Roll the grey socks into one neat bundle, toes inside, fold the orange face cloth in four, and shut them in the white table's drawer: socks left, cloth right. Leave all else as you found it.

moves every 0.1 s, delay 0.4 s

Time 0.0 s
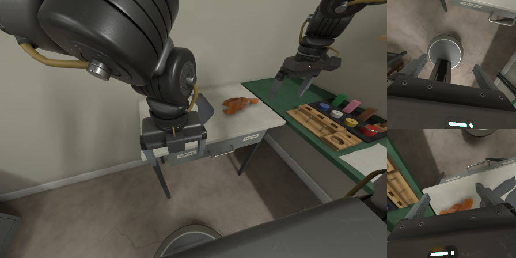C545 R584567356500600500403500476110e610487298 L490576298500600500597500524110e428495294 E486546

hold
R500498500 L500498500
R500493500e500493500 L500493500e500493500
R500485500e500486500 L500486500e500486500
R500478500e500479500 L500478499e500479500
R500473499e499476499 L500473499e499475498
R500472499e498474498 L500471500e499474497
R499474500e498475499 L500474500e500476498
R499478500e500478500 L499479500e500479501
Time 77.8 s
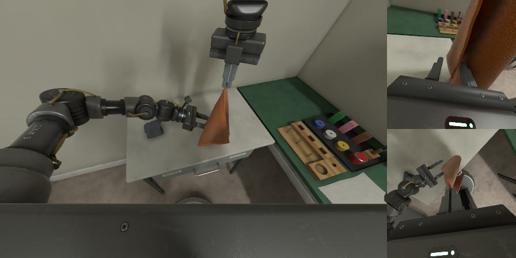C555 R525563333500600500594500466003e581483302 L522623344594534494493500400038e401576324 E500555

hold
hold
hold
hold
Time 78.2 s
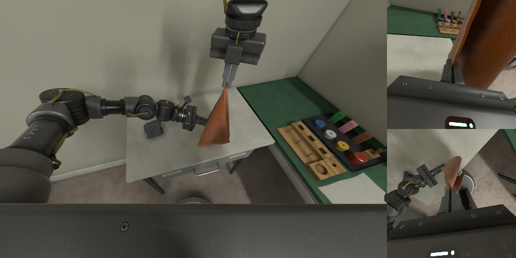C555 R525563333500600500594500466003e581483302 L521623344594534494493500400003e401576324 E500555

R504504498500489500500 L490494495500500507500
R509508497500477500500 L480489490501500515500
R512510495500469500500 L474484487501500520500
R512510495500469500500 L475484486500500521500
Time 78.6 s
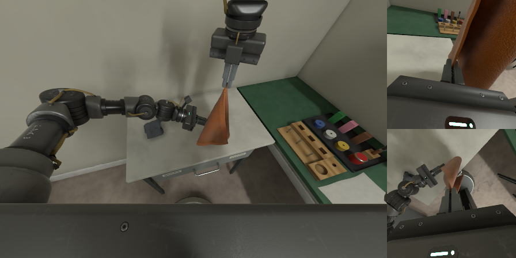C555 R525563333500600500594500466003e581483302 L521623344594534494493500400003e401576324 E500555

R512510495500469500500 L475483487500499521500
R512510496500468500500e510499496 L475483488500499521500
R512510496500468500500 L476482488500500520500
R511509496500468500500 L477480488500500520500e511443499
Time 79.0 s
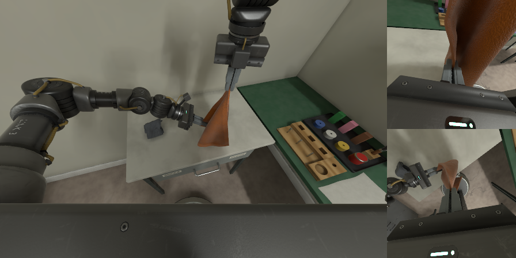C555 R528565332500600500600500490003e584484302 L515619341587548494494500400003e398565325 E500555

R512510495500469500500 L478479488501499521500e515444498
R512510495500469500500 L478479488501499521500e518446496
R512510495500468500500 L479477488501499521500
R512510495500468500500 L480477489500499521500
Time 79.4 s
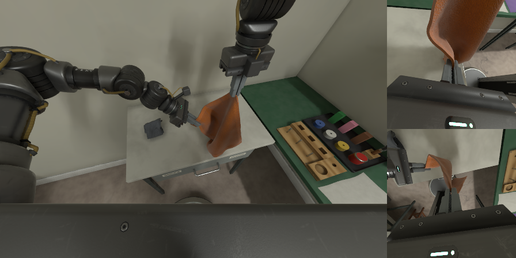C555 R532569330500600500594500533003e588484301 L506613336571570496495498400003e397546325 E500555

R511510496500469500500 L481475490500499521500
R511510496500469500500 L483474491500499520500
R512510496500469500500e509502498 L484473491501499520500
R512510496500468500500e509502497 L485472492501499520500
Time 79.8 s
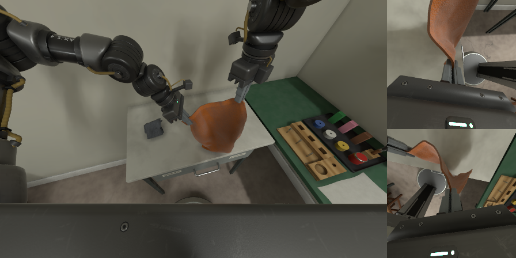C555 R537573328500600500573500569003e591485300 L497605331550587497497499400003e403525324 E500555

R512510496500469500500e509502498 L487471492501499521500
R511510495500470500500 L489472493501499520500
R507506497500481500500 L493482496500499513500
R503503499500491500500
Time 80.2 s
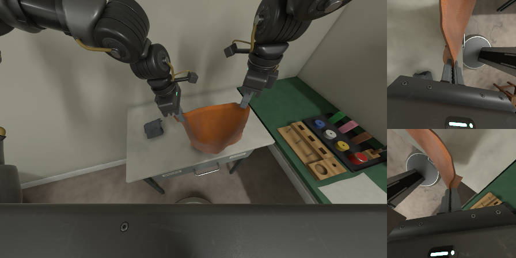C555 R541578327500600500538500593003e595487300 L489595328525597499499499400003e413508319 E500555

hold
L498500501
R499499500
L501499499
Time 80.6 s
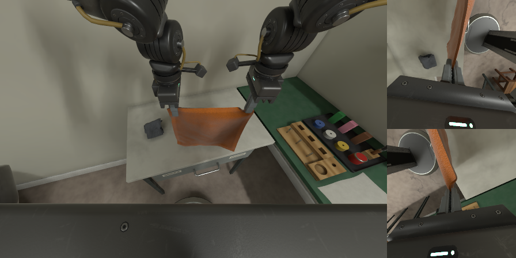C555 R545581325500600500501500600003e598488300 L485585325501600500500500400003e425494314 E500555

hold
R501500499 L501499498
hold
L500499499
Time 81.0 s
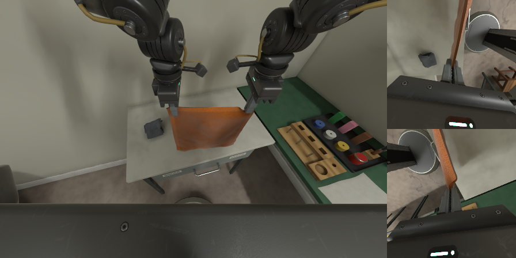C555 R545581325500600500500500600003e599488300 L485585325500600500500500400003e427494313 E500555

R500499499
hold
hold
R500500500
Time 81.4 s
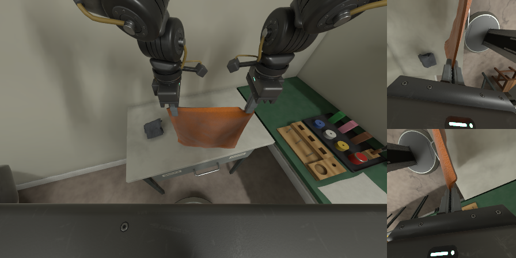C555 R546581325500600500500500600003e599488300 L485584325500600500500500400003e426494313 E500555

hold
hold
hold
hold
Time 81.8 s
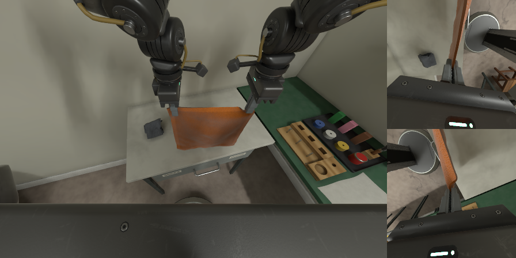C555 R546581325500600500500500600003e599488299 L485584325500600500500500400003e426494313 E500555

hold
hold
hold
hold
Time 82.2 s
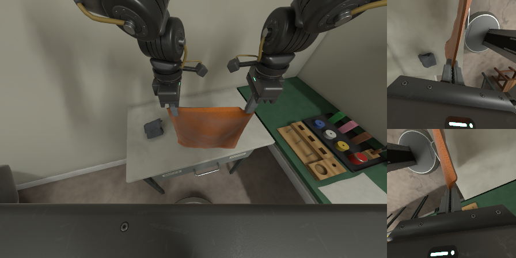C555 R546581325500600500500500600003e599488299 L485584325500600500500500400003e426494313 E500555

hold
hold
hold
hold
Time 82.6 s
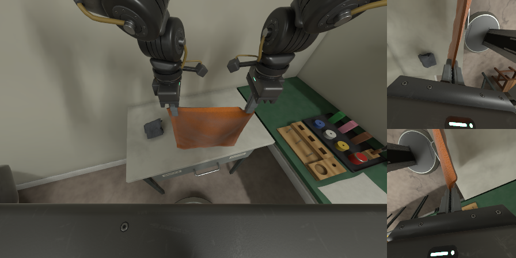C555 R546581325500600500500500600003e599488299 L485584325500600500500500400003e426494313 E500555

hold
hold
hold
hold
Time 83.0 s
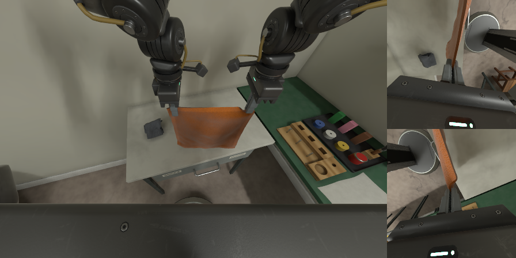C555 R546581325500600500500500600003e599488300 L485584325500600500500500400003e426494313 E500555

hold
hold
hold
hold
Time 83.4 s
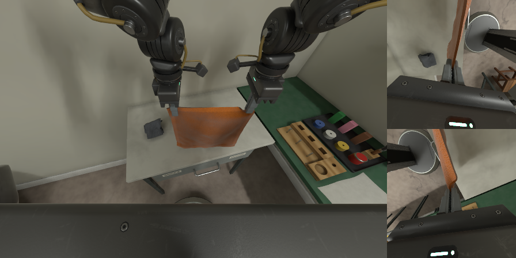C555 R546581325500600500500500600003e599488299 L485584325500600500500500400003e426494313 E500555

hold
hold
hold
hold
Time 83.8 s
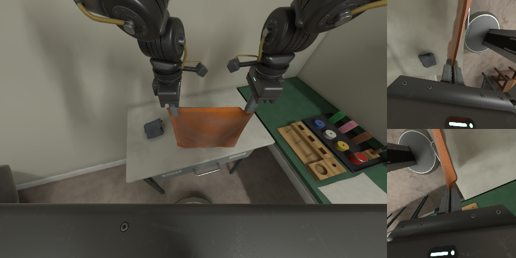C555 R546581325500600500500500600003e599488299 L485584325500600500500500400003e426494313 E500555

hold
hold
hold
hold
hold
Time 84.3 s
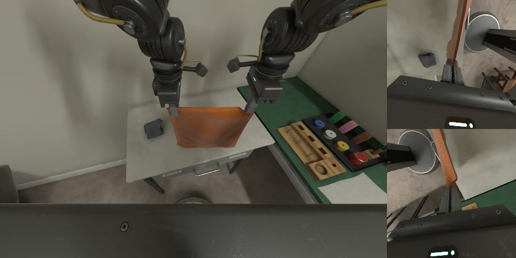C555 R546581325500600500500500600003e599488299 L485584325500600500500500400003e426494313 E500555

hold
hold
hold
hold
hold
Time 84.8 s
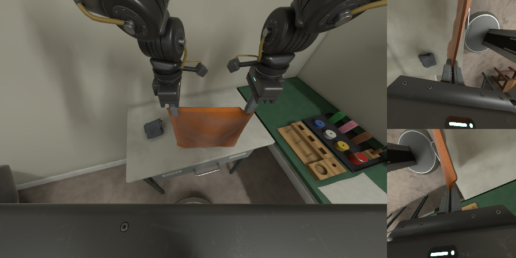C555 R546581325500600500500500600003e599488299 L485584325500600500500500400003e426494313 E500555

hold
hold
R500502501 L500503501
R499516506 L501517506
R498531514 L502532513e509519514
